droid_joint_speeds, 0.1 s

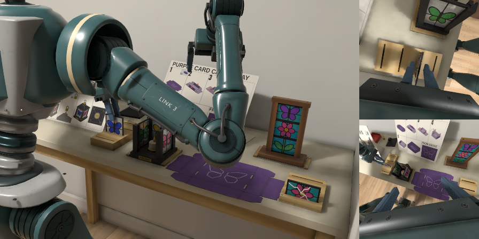R joints -8 62 58 132 -80 104 2, 318 -373 1166, 56 31 -77, 48 -87 -1, 110. L joints 80 33 -97 98 -93 63 -25, 451 55 900, 1 -30 -95, -100 -1 0, 24. Torso joints 436. Base. Camera -538 -705 1352, 84 41 -35, 46 -89 5

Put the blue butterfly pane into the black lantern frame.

[0.00, 0.00, 0.00, 0.00, 0.00, 0.00, 0.00, 0.00, -0.11, -0.04, -0.06, -0.07, -0.10, -0.11, -0.01, 0.78, 0.000, 0.000, 0.000, 0.00]
